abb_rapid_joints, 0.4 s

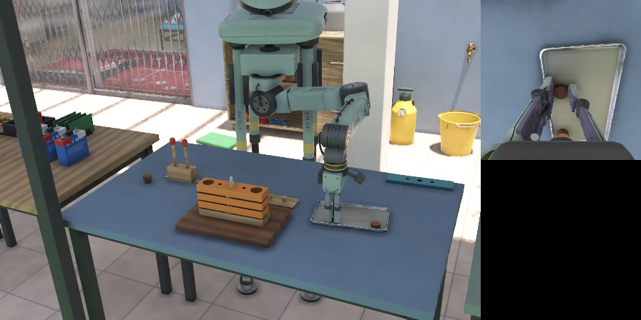R joints -70 100 91 83 -100 -90 88, 739 276 30, 0 0 -100, -98 19 0, 24. Torso joints 589. Base. Camera 2087 331 826, -88 -22 -42, -21 98 -6
MoveAbsJ [-70.1,99.9,91.1,82.9,-99.8,-90.2,88.0], vmax, fine, tool0;
g_MoveTo 24.1;
Set_torso [589.4];
Set_base [0.0,0.0,0.0];

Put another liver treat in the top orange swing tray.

MoveAbsJ [-68.5,102.7,87.8,82.3,-102.2,-93.8,86.4], vmax, fine, tool0;
g_MoveTo 21.9;
Set_torso [590.5];
Set_base [-0.1,-0.2,0.0];
